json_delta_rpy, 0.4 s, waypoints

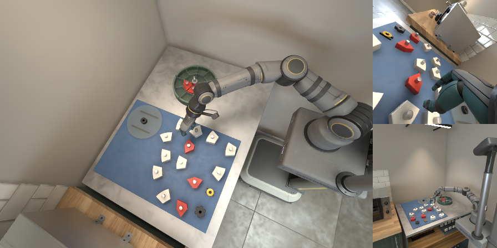R 582 216 99, 0 0 -100, 40 92 0, 16, tips 13 20 105, 12 59 105, 5 36 62. Base. Camera 408 418 855, 24 -28 -93, -90 -43 -10

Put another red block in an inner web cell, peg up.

{"arm": {"position": {"x": -19.6, "y": 51.9, "z": -10.9}, "rotation": {"roll": 0.3, "pitch": -0.3, "yaw": 10.4}, "grip": 0.20, "thumb": {"thumb_x": 0.2, "thumb_y": 0.0, "thumb_z": 0.0}, "index": {"index_x": -0.3, "index_y": 0.3, "index_z": 0.9}, "middle": {"middle_x": -0.1, "middle_y": 0.2, "middle_z": 0.3}}, "base": {"forward": 0.0, "left": -0.3, "turn_left": 0.0}}
